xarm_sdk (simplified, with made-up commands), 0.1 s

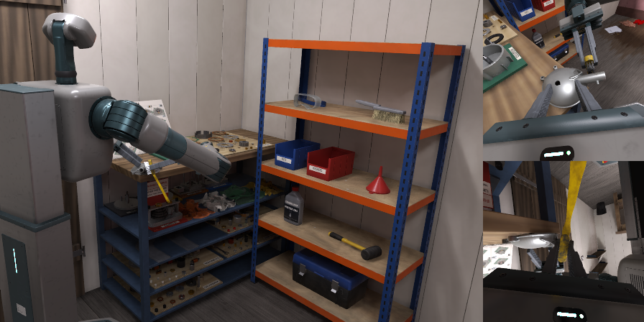R 536 82 904, -59 74 -30, -80 -54 26, 21. L 555 188 905, 47 -60 -65, -79 -62 0, 58. Base. Camera -823 -1152 1470, 84 47 -28, 50 -86 4
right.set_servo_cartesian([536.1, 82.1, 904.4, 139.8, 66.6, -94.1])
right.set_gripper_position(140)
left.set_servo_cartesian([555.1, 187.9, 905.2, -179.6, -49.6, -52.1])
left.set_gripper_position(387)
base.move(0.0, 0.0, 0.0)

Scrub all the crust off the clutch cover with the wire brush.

right.set_servo_cartesian([532.9, 92.1, 910.2, 141.9, 65.0, -91.5])
right.set_gripper_position(2)
left.set_servo_cartesian([555.4, 187.9, 892.8, -180.6, -48.2, -51.0])
left.set_gripper_position(382)
base.move(-0.1, 0.0, 0.0)
